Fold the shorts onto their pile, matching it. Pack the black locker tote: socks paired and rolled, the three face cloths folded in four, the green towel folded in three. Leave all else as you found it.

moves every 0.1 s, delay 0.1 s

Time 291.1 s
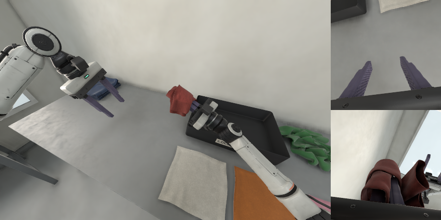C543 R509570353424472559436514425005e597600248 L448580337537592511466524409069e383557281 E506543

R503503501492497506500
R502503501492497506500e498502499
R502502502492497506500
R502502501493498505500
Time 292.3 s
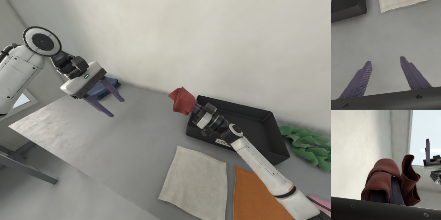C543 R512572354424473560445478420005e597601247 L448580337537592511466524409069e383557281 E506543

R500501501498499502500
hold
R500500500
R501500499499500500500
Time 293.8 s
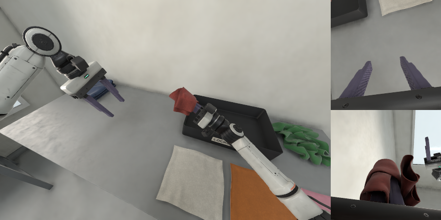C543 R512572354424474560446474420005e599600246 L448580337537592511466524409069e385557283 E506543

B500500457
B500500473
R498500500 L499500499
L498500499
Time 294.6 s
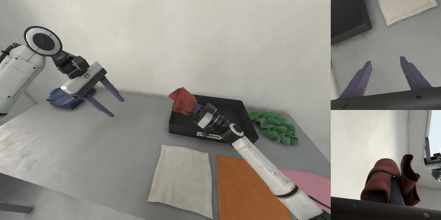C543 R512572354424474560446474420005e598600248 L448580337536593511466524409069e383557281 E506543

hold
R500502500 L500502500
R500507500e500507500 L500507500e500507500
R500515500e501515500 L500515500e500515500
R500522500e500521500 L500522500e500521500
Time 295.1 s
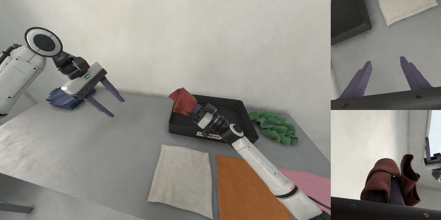C543 R512573354424474560446474420005e597600248 L448580337536593511466524409069e383557281 E506543

R500525500e497524499 L500525500e499523499
R500525500e497524499 L500525500e499523499
R499522500e499522500 L500522500e500522500
R500521500e500520500 L500521500e500521500
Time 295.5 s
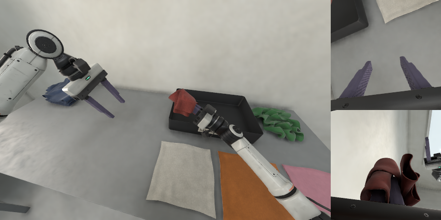C543 R512574354424474560446474420005e597602247 L448581337536593511466524409069e383558280 E506543

R500519500e501519500 L500520500e500520500
R500517500e501519501 L500518500e500519501
R500513500e504517503 L500512500e501517503
L500505500
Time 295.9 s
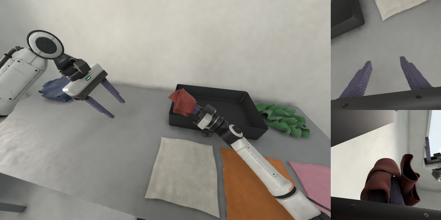C543 R512573354424474560446474420005e597602248 L448581337536593511466524409069e383558281 E506543

hold
hold
hold
hold
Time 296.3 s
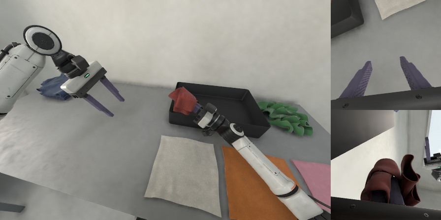C543 R512572354424474560446474420005e598600248 L448579337536593511466524409069e383556281 E506543

hold
R500501501500500499500 L501499500
R501501503499499498500 L502497500500499500496
R501501506498498496500 L504494501500498499500
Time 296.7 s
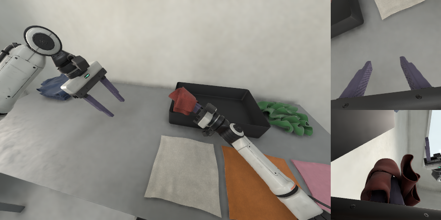C543 R512573354424474560446474420005e599599249 L449579337536593511466524409069e384556281 E506543

R502502508498497494500 L506492501500497499491
R503503510497497493500 L507490502500497498500
R504504512497496491500 L509489502500497498493e502494504
R503504514497495490500 L510487502500496498500e503493505
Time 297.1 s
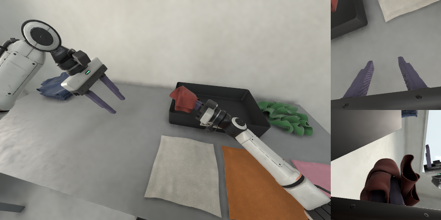C543 R513573358420482557447476419005e603593254 L451576338537592512470524408060e385556283 E506543

R504504515496494490500e508475522 L511486503501496498493e505494507
R505505515496493489500 L513486503501496498500
R505506516497493488500 L514486503500496497494
R505506516497492489500 L514486504500496497500
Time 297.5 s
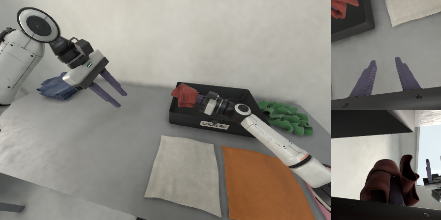C543 R515575365413500549452480414005e607579266 L457569339539591516477526406040e388552287 E506543

R504506516497492489500 L514488504500496497494
R504506515497492489500 L515490504500497498500
R504507514498492490500 L515491504500497498496
R504508512498493491500 L516493504500498498500
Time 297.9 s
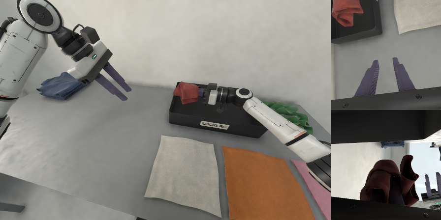C543 R517578372409516537461484410005e601570277 L463564341542589518483527405030e392551291 E506543

R503508510499494492500 L516496504500499498496
R502508508500494492500 L516499505
R502508506500495493500 L518501506500500499496
R502509504500497493500 L520502506500500498500
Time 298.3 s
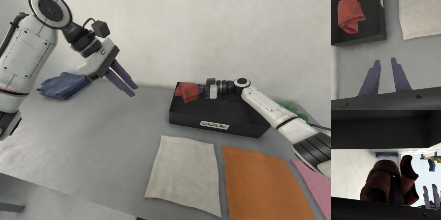C543 R518581376408526528467487406005e596565283 L469562343543588518485527405026e396550294 E506543

R502511502501497493500 L523503507500500498496
R502513502501497493500 L525504509
R502516502501497493500 L527505510500500499497
R502517501501497493500 L528506510500501498500
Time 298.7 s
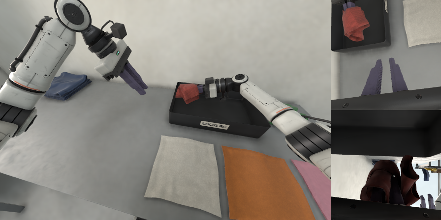C543 R519587377410537523472491404005e590561287 L481564347545587518486527405015e405551299 E506543

R502519501501497493500 L529506510500501498496
R502520501501498494500 L530507511500500498500
R501520501500498494500 L532508512
R501520501500498495500 L532508512500500498500
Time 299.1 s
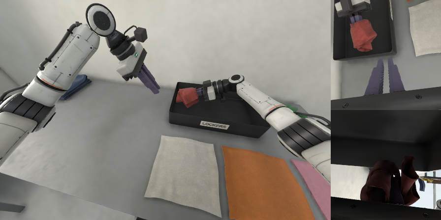C543 R520596377413545520475495403005e586560289 L494567352547586517486526405011e415551303 E506543

R501518501501498496500 L531508511500500498497
R502517501501499497500 L531509512
R501515500500499498500 L531509511500500498500
R500514498 L529510511
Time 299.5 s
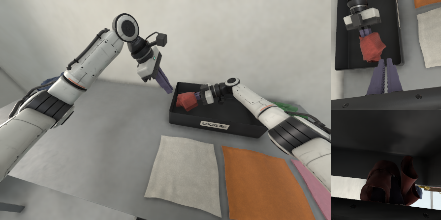C543 R521604378415549519477498403005e581561291 L508571357549586516486526404007e426552306 E506543

R498513497 L528510511501500499493
R500513495 L527510510501500499500
R499512493 L525510509
R499511493 L523510509500499499500
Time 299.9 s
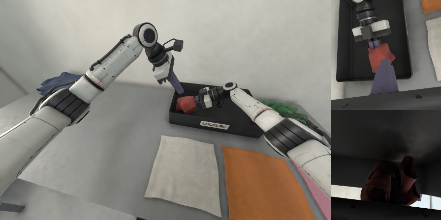C543 R520609376415550518478497403005e582564289 L520576362551585516486526404000e436551307 E506543

R498509493e510505494 L521509507
R499507494 L517509506501500499500
R499504496 L514508505
R500502498 L507506503
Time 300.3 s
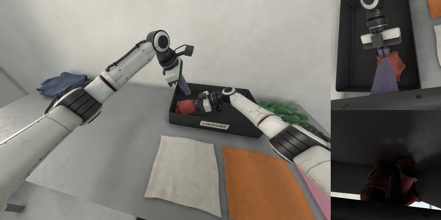C543 R520613373415550518477497403005e585567287 L529580365551584516486526404000e444551307 E506543

hold
L500500500
hold
hold
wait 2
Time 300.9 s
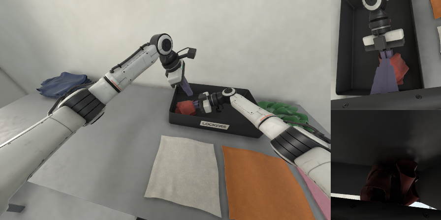C543 R520613373415550518478497403005e586567287 L530581365552584516487527405000e444551307 E506543

L504505502
L509510503
L511513503
L510514503
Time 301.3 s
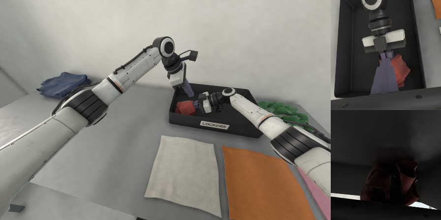C543 R520613373415550518478497403005e586567287 L533585366552584516487526404000e447552307 E506543

L509515503
L509515503
L508514503
L507513502
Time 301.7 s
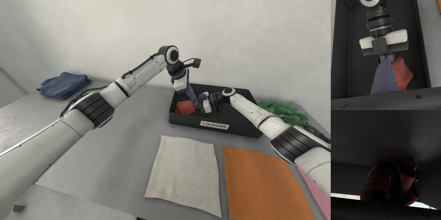C543 R520613373415550518478497403005e586567287 L537591368552584516487526404000e451554306 E506543

L506511502
L505510502
L504507501
L502505500
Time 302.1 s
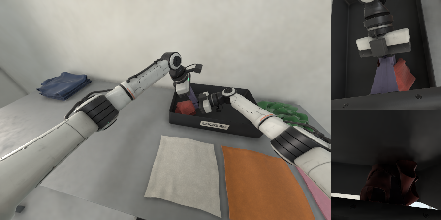C543 R520613373415550518478497403005e586567287 L539595368552584516487526405000e453555305 E506543

hold
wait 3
R500500500500500500509
hold
hold
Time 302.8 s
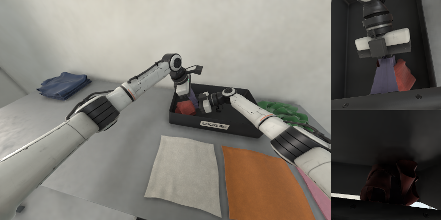C543 R520613373415550518478497403005e586567287 L540596368552584516487527405000e453556305 E506543

hold
hold
hold
hold
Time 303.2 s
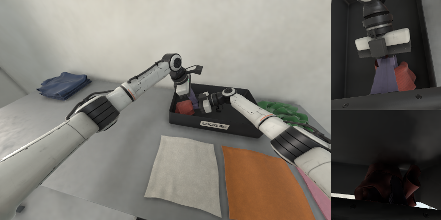C543 R520613373415550518478497403013e586567287 L540596368552584516487527405000e453556305 E506543

hold
hold
hold
R502499499
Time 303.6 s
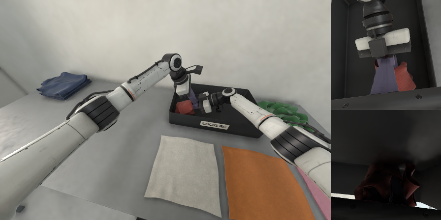C543 R520613373415550518478497403013e586567287 L540596368552584516487527405000e453556305 E506543

R505497499
R507496499 L501500500
R508495498
R509495498
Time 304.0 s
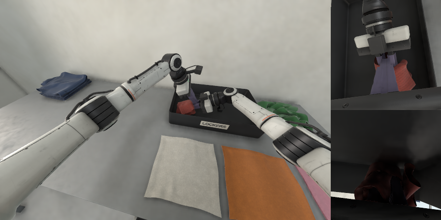C543 R522612372415550518478497403013e588566286 L540596368552584516487527405000e454556305 E506543

R510494498
R511493498
R511493497
R511493497
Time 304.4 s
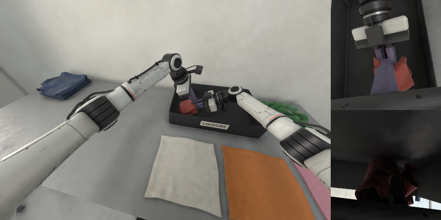C543 R526609371415550518477497403013e592566285 L540596368552584516487527405000e454555305 E506543

R511493498
R510494498
R509495499
R507495499
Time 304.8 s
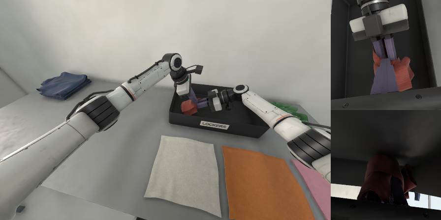C543 R531607370415550518477497403013e595565284 L540596368552584516487527405000e454555305 E506543

R505496499
R504497499
hold
hold
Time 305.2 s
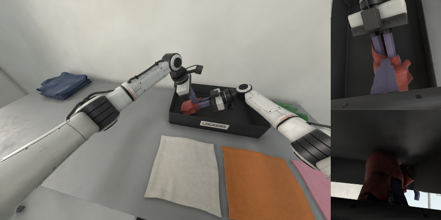C543 R532606370415550518478497403013e596564283 L540596368552584516487527405000e454556305 E506543

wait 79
R501499500501500500500 L497500499
R501499500502499500500 L496498498
R501499500503498499500 L496496497499500501500
R501500501504497499500 L497494496
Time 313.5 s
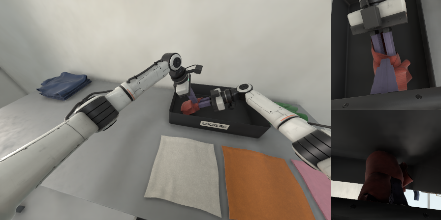C543 R533606370415550518479500402013e596564283 L539595368552584516487527404000e453556305 E506543

R501500500505497499500 L500493497499500501500
R500500500506497499500 L503494499498501501500
R500501500506496499500 L508494498497501500500
R500501500506496499500 L509495498497501500500
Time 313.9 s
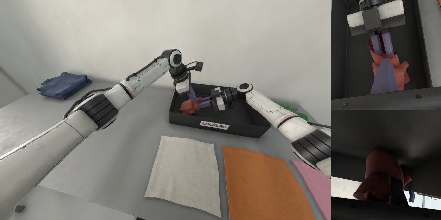C543 R533606370415550518483508402013e595565283 L540593367551585514486524404000e455553306 E506543

R499500500505497499500 L509496498498501501500
R500500499505497499500 L508497498498500501500
R500500499504498499500 L507499499
R500501500502499499500 L506503500500500500500
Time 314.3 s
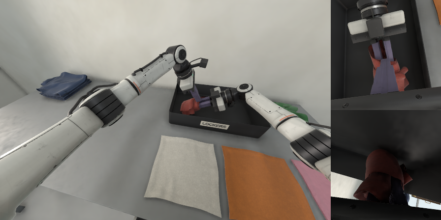C543 R533606370415549518488516402013e596565283 L543591366550586510485520403000e461549305 E506543

R500500500 L505505500
L504505501
L504504501
L503503500
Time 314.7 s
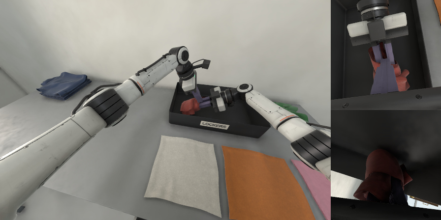C543 R533606370415550518489517402013e596565283 L545593366550586510485520403000e463549304 E506543

L502502500
hold
hold
hold
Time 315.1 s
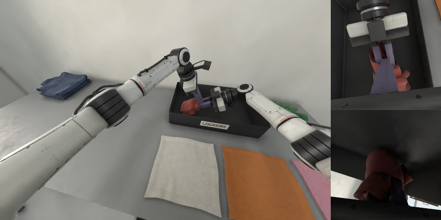C543 R533606370415550518489517402013e596565283 L546593366550586510485521403000e463549304 E506543

L500501500
R498499500 L500500500
L499499501
R497500501 L499497501
R495500501 L498496501
R495500501 L499496501
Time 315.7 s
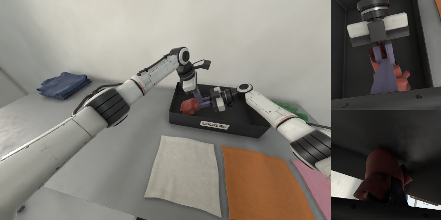C543 R532606370415549518489517402013e595565283 L546593366550586510485520403000e463549304 E506543

R495501501 L500496501
R495501502 L502496500
R495500502 L502496500
R496500501
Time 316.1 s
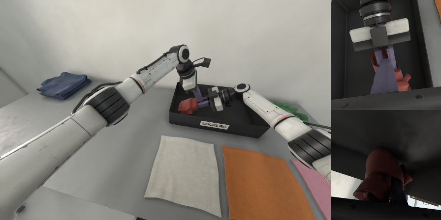C543 R529606371415550518489517402013e594565284 L546591367550586510485520403000e464547304 E506543

R498500500 L501501501
R499501500 L501503501
L501502500
R500500500 L501502500
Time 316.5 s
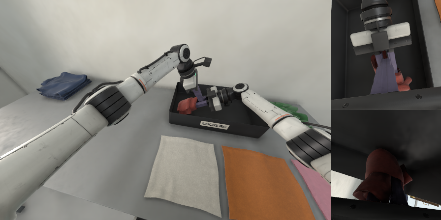C543 R528606371415550518489517402013e593565284 L546591367550586510485520403000e464547304 E506543

L500502500
R501500500 L498502501
L497504501
R502500499 L496505501
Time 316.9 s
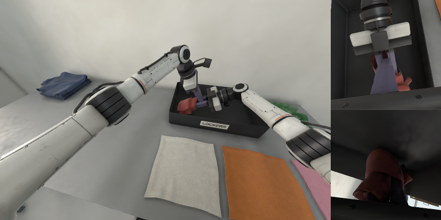C543 R529606371415550518489517402013e593565284 L546592367551586510485521403000e464548304 E506543

R503500499 L495506501
R505499500 L494507501
R505499500 L494507501
R505499499 L494507501
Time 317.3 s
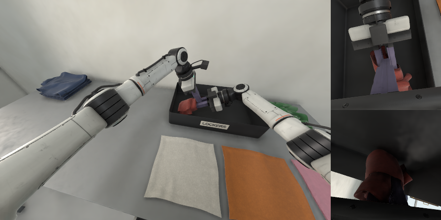C543 R530606371415550518489517402013e594565284 L544594367551586510485521403000e462550304 E506543

R505500499 L493508502
R505500499 L493508502
R505499499 L494508501e493502501
R506499499 L494507501
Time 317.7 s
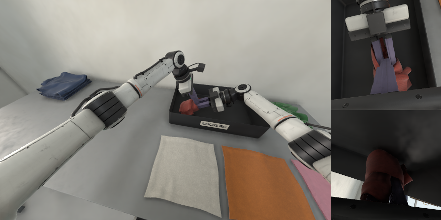C543 R532607370415550518489517402013e595566283 L542597368551585510485521403000e459552305 E506543

R506498500 L493507502
R505499500 L496506501
hold
L498502500
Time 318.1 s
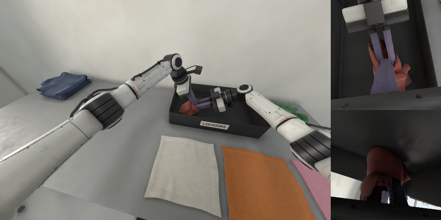C543 R533607370415550518489517402013e595566283 L540599368551585510485521403000e458553305 E506543

hold
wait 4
R504498500 L498503500
R506498499 L496505501
R508498499 L496507501
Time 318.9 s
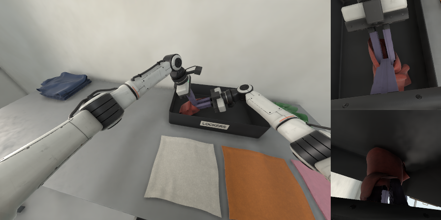C543 R534607370415550518489517402013e596565283 L540599368551585510485521403000e457553305 E506543

R509499498 L497507501
R509500498 L498506500
R509500498 L499506500
R508500498e504497499 L500506500
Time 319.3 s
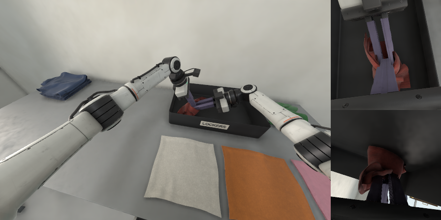C543 R538606369415550518489517402014e598565282 L539602369551586510485521403000e457555305 E506543

R508500498e504496499 L500506500
R508499498 L499505500
R508499498 L499505501
R507500498 L500505501
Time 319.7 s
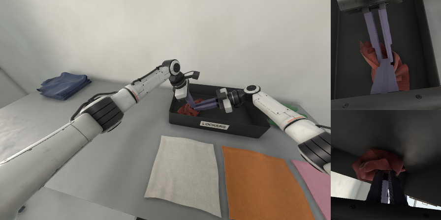C543 R541607368415550519489517402014e599565281 L538604369551586510485520403000e457556304 E506543

R506500499 L501504500
R506498499 L500503500
R507497498
R509498497
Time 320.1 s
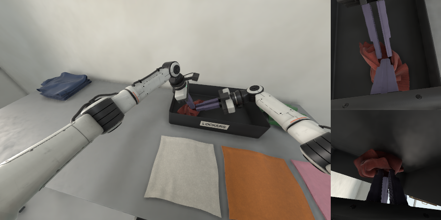C543 R544606368415550518489517402014e600564280 L538606369550586510485520403000e457556304 E506543

R511497497
R510497498
R507497499
hold
